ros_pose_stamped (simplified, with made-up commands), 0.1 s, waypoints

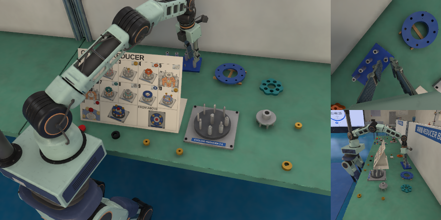R 733 -129 81, 15 -6 -99, -34 -94 0, 28. Base. Camera -341 -643 1024, 57 37 -74, 47 -88 -8
pose: {position: {x: 0.7328, y: -0.1293, z: 0.0813}, orientation: {x: 0.982, y: -0.172, z: 0.078, w: 0.015}}
gripper: {position: 0.0278}
base: {forward: 0.0000, left: 0.0000, turn_left: 0.000}

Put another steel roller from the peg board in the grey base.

pose: {position: {x: 0.7328, y: -0.1293, z: 0.0773}, orientation: {x: 0.982, y: -0.173, z: 0.077, w: 0.013}}
